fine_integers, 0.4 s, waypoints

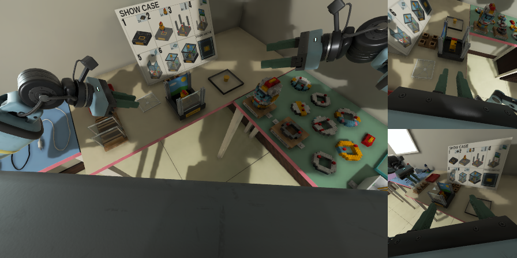R 608 -199 251, 33 85 -41, 93 -36 0, 80. L 492 219 151, 43 -61 -66, -82 -57 0, 21. Base. Head 3 60. Camera 184 3 525, 50 3 -87, 5 -100 0
60788,-19896,25111,-18262,-12574,-11890,7991,49196,21920,15088,22714,-11867,10218,2109,0,0,0,516,10492

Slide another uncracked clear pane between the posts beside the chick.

60778,-19894,25118,-18260,-12557,-11879,7991,44217,34702,12346,22864,-12236,9991,2109,-6,0,1,541,10478
